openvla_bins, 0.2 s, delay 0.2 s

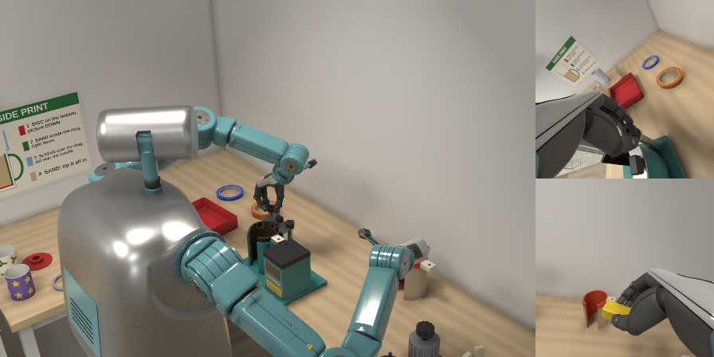R 325 194 1571, -8 37 93, 90 -37 23, 19, tips 15 29 124, 21 63 125, 4 63 126. L 10 86 1956, 5 88 47, 80 24 -54, 20, tips 15 -28 124, 24 -63 125, 6 -63 125. Base. Camera 1172, -5 -88 -47

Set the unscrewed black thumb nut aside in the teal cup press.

128 128 128 128 128 128 10 128 128 129 128 128 128 128 128 128 145 136 105 130 161 146 13 128 128 128 128 128 128 128 128 128 128 128 128
